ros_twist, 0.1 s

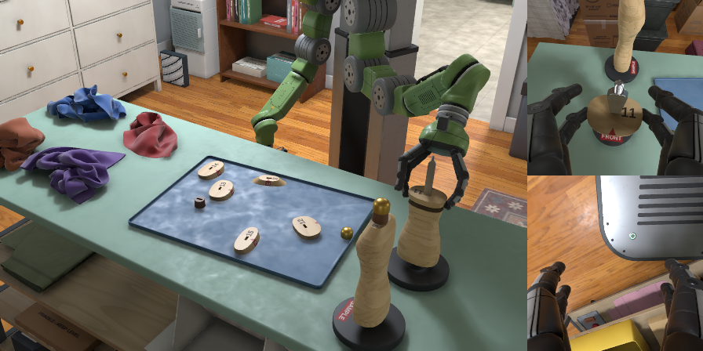R 179 -182 447, 0 0 -100, 0 100 0, 126, tips 18 -74 147, 18 74 147, -18 74 147, -18 -74 147. L 343 724 978, 62 35 -71, 49 -87 1, 87, tips 18 51 147, 18 -51 147, -18 -41 148, -18 42 147. Base. Camera 1110 1413 1627, -43 -74 -52, -86 51 -1

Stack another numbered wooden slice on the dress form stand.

right_twist: {linear: {x: 0.000, y: 0.000, z: 0.000}, angular: {x: 0.00, y: 0.00, z: 0.00}}
right_gripper: {position: 0.126}
right_thumb: {thumb_x: 0.000, thumb_y: 0.000, thumb_z: 0.000}
right_index: {index_x: 0.000, index_y: 0.000, index_z: 0.000}
right_middle: {middle_x: 0.000, middle_y: 0.000, middle_z: 0.000}
right_ring: {ring_x: 0.000, ring_y: 0.000, ring_z: 0.000}
left_twist: {linear: {x: 0.000, y: 0.000, z: 0.000}, angular: {x: 0.00, y: 0.00, z: 0.00}}
left_gripper: {position: 0.087}
left_thumb: {thumb_x: 0.000, thumb_y: 0.000, thumb_z: 0.000}
left_index: {index_x: 0.000, index_y: 0.000, index_z: 0.000}
left_middle: {middle_x: 0.000, middle_y: -0.040, middle_z: 0.005}
left_ring: {ring_x: 0.000, ring_y: 0.039, ring_z: 0.005}
cmd_vel: {linear: {x: 0.000, y: 0.000}, angular: {z: 0.00}}
